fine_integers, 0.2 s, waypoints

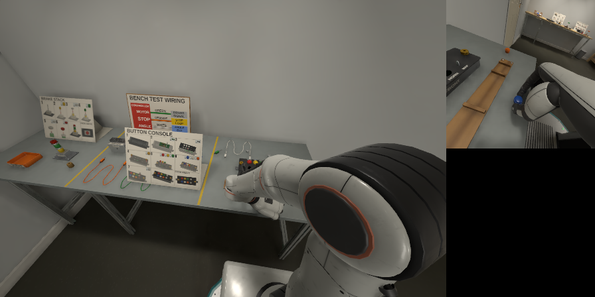R 440 17 882, 30 -5 -95, -6 -100 4, 10, tips 21 42 176, 22 86 178, 9 62 100, -14 57 89, -30 57 80. Base. Head 8 41. Camera 24 169 1578, 75 11 -66, 14 -99 0
44016,1665,88246,30596,-813,4720,1020,2137,4249,17640,2193,8635,17808,931,6163,10017,-1385,5739,8879,-2993,5667,7965,0,0,0,1413,7154

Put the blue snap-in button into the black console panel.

44296,1757,88702,30560,-818,4702,0,2222,5332,17394,2293,7791,17569,932,6158,9562,-1385,5787,8471,-2928,5703,7711,-2,0,-1,1387,7150
